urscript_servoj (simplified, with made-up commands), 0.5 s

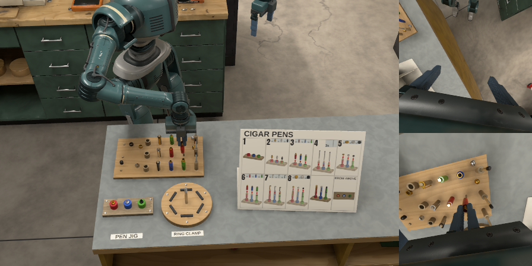R joints 92 63 -110 105 -95 72 -84, 432 -318 96, 0 -1 -100, 80 60 0, 9. L joints 120 32 -101 86 -65 97 -126, 479 149 375, 0 0 -100, 0 100 0, 110. Torso joints 487. Base. Camera 1190 -1234 1441, -40 54 -74, 81 58 -1
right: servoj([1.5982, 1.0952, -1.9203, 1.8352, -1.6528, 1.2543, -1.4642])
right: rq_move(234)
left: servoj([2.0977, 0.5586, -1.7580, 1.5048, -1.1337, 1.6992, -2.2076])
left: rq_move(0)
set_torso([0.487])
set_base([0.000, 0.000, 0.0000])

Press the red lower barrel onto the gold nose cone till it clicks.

right: servoj([1.6776, 1.3505, -1.8566, 1.7976, -1.5946, 1.3868, -1.7784])
right: rq_move(255)
set_base([0.000, 0.000, -0.0001])
